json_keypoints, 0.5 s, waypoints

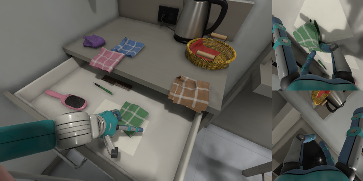R 484 -206 349, 93 25 -26, 25 7 97, 18, tips 0 -16 123, 96 0 109, 0 16 123, -96 0 108. L 305 219 39, 60 -2 -80, -78 -22 -58, 16, tips 0 15 123, 96 0 109, 0 -15 123, -93 0 111. Base. Head 31 49. Camera 142 41 483, 56 34 -75, 52 -85 0
{"right": {"points": [371.8, -236.5, 379.9, 479.0, -207.7, 330.7, 488.4, -204.9, 367.0], "thumb": [0.0, -15.5, 123.0], "index": [95.9, 0.0, 108.5], "middle": [0.0, 15.5, 122.7], "ring": [-96.4, 0.0, 108.4]}, "left": {"points": [232.6, 221.5, 134.7, 290.2, 215.4, 28.0, 318.8, 223.5, 49.2], "thumb": [0.0, 14.9, 123.5], "index": [95.9, 0.0, 108.9], "middle": [0.0, -15.0, 123.0], "ring": [-93.2, 0.0, 111.2]}, "base": [0.0, 0.0, 0.000], "head": [0.548, 0.849]}

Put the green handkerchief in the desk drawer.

{"right": {"points": [371.9, -236.4, 379.9, 479.1, -207.6, 330.7, 488.4, -204.9, 366.9], "thumb": [0.0, -15.4, 122.9], "index": [96.0, 0.0, 108.4], "middle": [0.0, 15.4, 122.7], "ring": [-95.6, 0.0, 109.2]}, "left": {"points": [226.5, 242.0, 196.9, 295.7, 235.9, 97.3, 321.6, 242.4, 121.5], "thumb": [0.0, 15.1, 123.1], "index": [96.5, 0.0, 108.6], "middle": [0.0, -14.9, 123.3], "ring": [-96.1, 0.0, 108.4]}, "base": [0.1, 0.0, 0.000], "head": [0.546, 0.846]}
